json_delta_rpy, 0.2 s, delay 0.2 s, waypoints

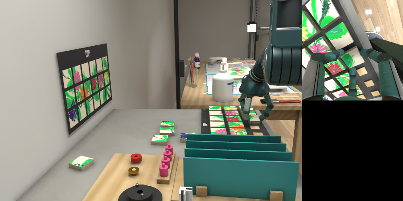R 89 -281 33, 0 -11 -99, -51 86 -9, 51, tips 0 -34 152, 26 15 151, -32 19 152. Base. Camera 266 660 366, 19 -94 -27, -98 -19 -5

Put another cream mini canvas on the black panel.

{"arm": {"position": {"x": -0.1, "y": 0.5, "z": 5.2}, "rotation": {"roll": 0.3, "pitch": 0.2, "yaw": -0.1}, "grip": 0.39, "thumb": {"thumb_x": 0.0, "thumb_y": -3.7, "thumb_z": 0.0}, "index": {"index_x": 2.5, "index_y": 1.3, "index_z": 0.0}, "middle": {"middle_x": -2.5, "middle_y": 1.9, "middle_z": 0.2}}, "base": {"forward": -0.1, "left": 0.0, "turn_left": 0.0}}
